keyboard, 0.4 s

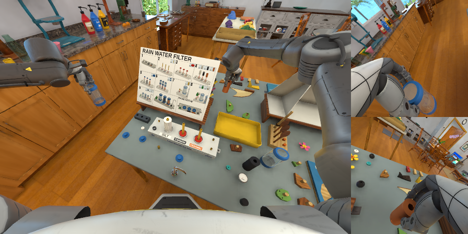R 356 462 679, 1 100 2, 78 -2 62, 34, tips 15 26 134, 26 76 136, 6 76 135, -11 44 64. L -440 369 503, 1 100 0, 34 -1 -94, 51, tips 13 -16 134, 26 -84 136, 7 -83 135, -11 -47 60. Base. Head 0 50. Camera 594, 0 77 64, 100 0 0

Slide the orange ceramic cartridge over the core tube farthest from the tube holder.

R> a8 r64 s67 e3 x14 ring 0 1 -2 L> x15 thumb 0 0 -1
